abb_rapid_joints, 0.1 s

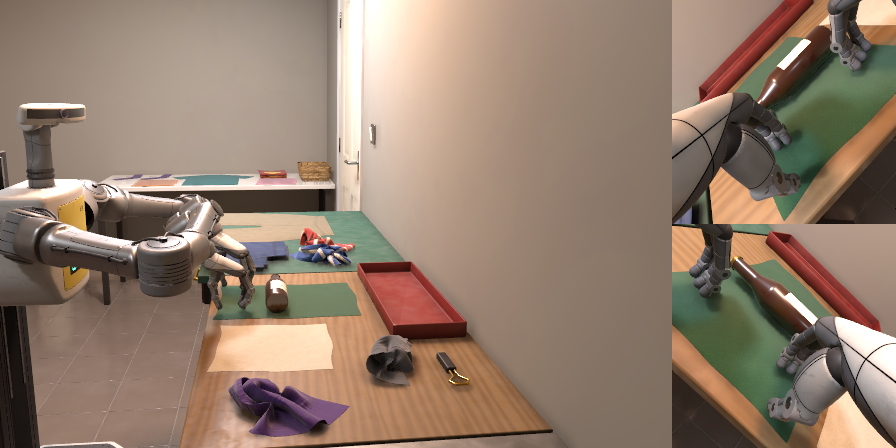R joints 74 50 -62 123 -126 86 -106, 522 -64 27, 1 0 -100, 98 21 0, 41, tips 14 22 134, 24 79 136, 7 79 135, -11 80 132. L joints 58 56 -63 143 41 -88 79, 522 115 26, 0 0 -100, -96 27 0, 40, tips 14 -23 134, 25 -79 136, 6 -79 136, -11 -80 131. Torso joints 554. Base. Camera 622 -1627 571, 11 97 -21, 99 -11 1
T_ROB_R: MoveAbsJ [74.2,50.3,-62.3,123.3,-126.3,85.7,-105.6], vmax, fine, tool0;
T_ROB_R: g_MoveTo 41.1;
T_ROB_R: Set_thumb [13.9,22.0,133.8];
T_ROB_R: Set_index [24.5,79.2,135.7];
T_ROB_R: Set_middle [6.5,79.4,135.3];
T_ROB_R: Set_ring [-11.1,79.9,131.7];
T_ROB_L: MoveAbsJ [58.4,56.4,-63.2,142.6,40.7,-87.8,78.7], vmax, fine, tool0;
T_ROB_L: g_MoveTo 40.3;
T_ROB_L: Set_thumb [14.0,-22.5,134.1];
T_ROB_L: Set_index [24.6,-78.8,135.7];
T_ROB_L: Set_middle [6.3,-79.2,135.8];
T_ROB_L: Set_ring [-11.1,-80.1,131.3];
Set_torso [554.1];
Set_base [0.0,0.0,0.0];

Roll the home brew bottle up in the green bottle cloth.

T_ROB_R: MoveAbsJ [73.5,50.3,-62.7,123.9,-127.1,85.3,-105.4], vmax, fine, tool0;
T_ROB_R: g_MoveTo 40.8;
T_ROB_R: Set_thumb [13.7,22.1,134.1];
T_ROB_R: Set_index [24.5,79.3,135.7];
T_ROB_R: Set_middle [6.5,79.2,135.7];
T_ROB_R: Set_ring [-11.1,79.7,131.7];
T_ROB_L: MoveAbsJ [57.9,55.9,-63.9,142.8,39.5,-88.5,79.6], vmax, fine, tool0;
T_ROB_L: g_MoveTo 40.7;
T_ROB_L: Set_thumb [13.7,-22.3,134.1];
T_ROB_L: Set_index [24.6,-79.0,135.7];
T_ROB_L: Set_middle [6.3,-79.4,135.8];
T_ROB_L: Set_ring [-11.2,-80.0,131.3];
